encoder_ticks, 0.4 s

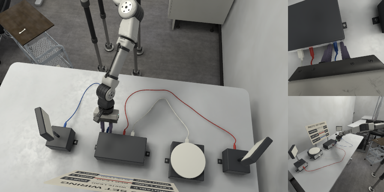R joints -44 88 122 65 -85 -33 -31, 945 159 50, 51 1 -86, 1 -100 0, 26. Torso joints 687. Base. Camera 1255 370 1089, -45 -5 -89, -13 99 1
1552,3045,3432,2784,1086,1673,1690,26,687,0,0,2048

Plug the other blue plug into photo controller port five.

1483,3138,3451,2955,1137,1673,1575,26,687,0,0,2048
